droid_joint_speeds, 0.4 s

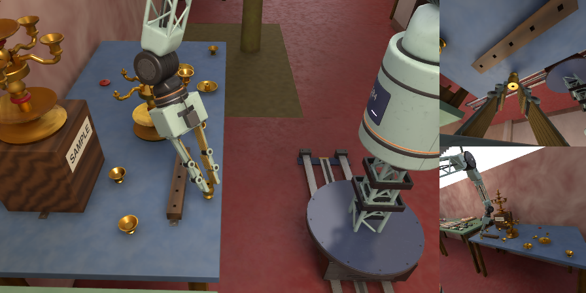R joints -12 60 103 37 42 -159, 657 272 80, -37 33 -87, -67 -74 0, 29. Torso joints 217. Base. Camera 595 912 784, 3 -74 -67, -100 -4 0

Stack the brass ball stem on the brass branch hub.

[0.20, -0.25, 0.11, 0.07, 0.05, 0.25, 1.00, 0.000, 0.000, 0.000, 0.000]
